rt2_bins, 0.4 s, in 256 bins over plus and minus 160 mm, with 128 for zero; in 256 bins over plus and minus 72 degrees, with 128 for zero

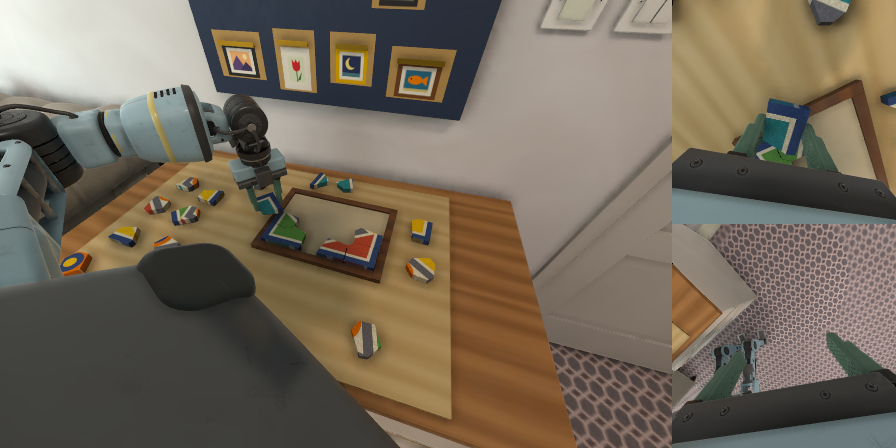R 376 -446 333, 0 0 -100, 0 -100 0, 110. L 435 509 65, 1 0 -100, 96 -29 1, 49. Base. Head 43 46. Camera 196 55 479, 51 48 -71, 68 -73 0

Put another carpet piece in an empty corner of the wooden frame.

0 128 128 128 128 128 128 0 186 116 124 127 128 185 146 128 128 128 128 128
